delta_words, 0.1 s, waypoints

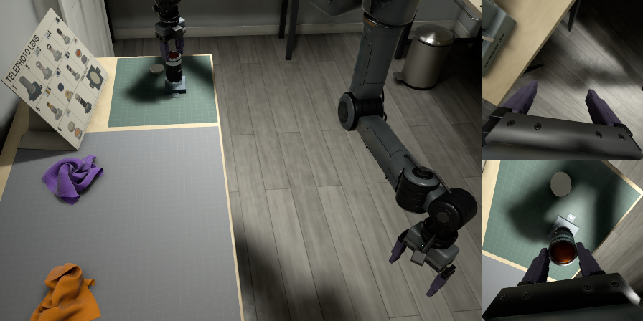R -209 864 1365, 0 100 0, 68 0 73, 53. L 419 881 524, -8 99 -9, -59 3 81, 94. Base. Camera 1008, 3 71 70, 100 -4 0

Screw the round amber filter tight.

R up 1 cw 24 close 10 L right 0 B500500500
